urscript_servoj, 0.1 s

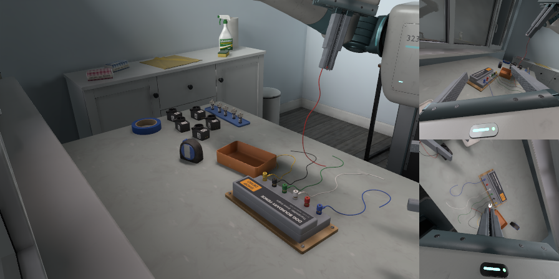R joints 118 29 -84 114 -78 99 39, 538 -102 329, 31 -4 -95, 68 -69 26, 3. L joints 25 26 -1 109 -83 70 -21, 620 144 173, 33 -94 -7, -86 -33 38, 128. Torso joints 611. Camera 1253 281 515, -60 -67 -43, -73 68 -4
servoj([2.0603, 0.5116, -1.4578, 1.9832, -1.3614, 1.7326, 0.6839]) # right
rq_move(249) # right
servoj([0.4376, 0.4453, -0.0104, 1.9084, -1.4483, 1.2250, -0.3591]) # left
rq_move(0) # left
set_torso([0.611])

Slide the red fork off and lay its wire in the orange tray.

servoj([2.0876, 0.5852, -1.4530, 1.9277, -1.3403, 1.7673, 0.3493]) # right
rq_move(255) # right
servoj([0.4391, 0.4454, -0.0112, 1.9083, -1.4493, 1.2250, -0.3573]) # left
